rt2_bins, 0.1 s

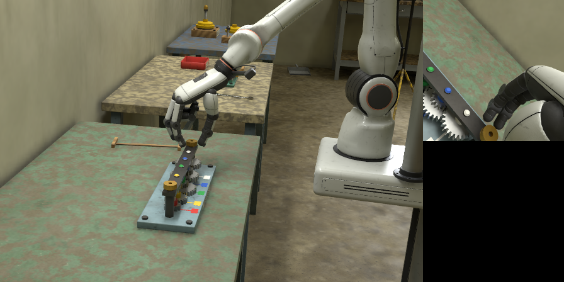R 517 204 103, 3 2 -100, 91 41 3, 34, tips 21 39 177, 34 94 178, 9 94 178, -14 57 94, -30 56 85. Base. Camera 144 1722 628, 19 -93 -32, -97 -22 5

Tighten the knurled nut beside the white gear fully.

0 128 128 128 128 128 128 195 128 130 128 128 128 128 128 127 128 128 128 128 128 128 128 128 128 128
